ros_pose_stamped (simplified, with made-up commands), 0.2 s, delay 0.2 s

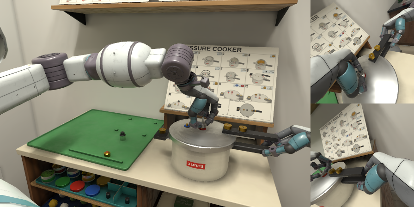R 828 -327 109, -20 80 -57, 97 25 0, 11, tips 23 36 153, 23 80 154, 9 55 78. L 777 -124 151, 0 0 -100, -96 28 0, 9, tips 24 -37 132, 26 -77 135, 9 -56 79. Base. Camera 137 -352 455, 79 52 -32, 56 -83 1
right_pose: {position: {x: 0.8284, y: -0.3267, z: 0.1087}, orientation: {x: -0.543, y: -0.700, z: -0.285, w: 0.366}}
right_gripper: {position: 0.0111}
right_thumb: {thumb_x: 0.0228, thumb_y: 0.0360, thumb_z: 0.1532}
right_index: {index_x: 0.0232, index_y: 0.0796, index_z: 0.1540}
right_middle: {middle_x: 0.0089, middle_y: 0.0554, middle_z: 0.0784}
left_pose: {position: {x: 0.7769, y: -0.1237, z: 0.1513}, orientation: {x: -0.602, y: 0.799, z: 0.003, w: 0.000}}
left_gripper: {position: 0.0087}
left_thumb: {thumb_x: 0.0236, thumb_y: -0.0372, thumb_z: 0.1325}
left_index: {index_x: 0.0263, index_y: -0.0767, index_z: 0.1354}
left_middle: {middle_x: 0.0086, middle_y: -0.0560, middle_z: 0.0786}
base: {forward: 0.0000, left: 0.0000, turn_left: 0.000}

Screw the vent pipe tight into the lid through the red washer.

right_pose: {position: {x: 0.8280, y: -0.3262, z: 0.1091}, orientation: {x: -0.542, y: -0.700, z: -0.285, w: 0.366}}
right_gripper: {position: 0.0000}
right_thumb: {thumb_x: 0.0256, thumb_y: 0.0651, thumb_z: 0.1432}
right_index: {index_x: 0.0281, index_y: 0.0502, index_z: 0.1424}
right_middle: {middle_x: 0.0089, middle_y: 0.0555, middle_z: 0.0783}
left_pose: {position: {x: 0.7782, y: -0.1223, z: 0.1512}, orientation: {x: -0.602, y: 0.799, z: 0.002, w: 0.000}}
left_gripper: {position: 0.0000}
left_thumb: {thumb_x: 0.0254, thumb_y: -0.0492, thumb_z: 0.1275}
left_index: {index_x: 0.0285, index_y: -0.0640, index_z: 0.1294}
left_middle: {middle_x: 0.0086, middle_y: -0.0561, middle_z: 0.0785}
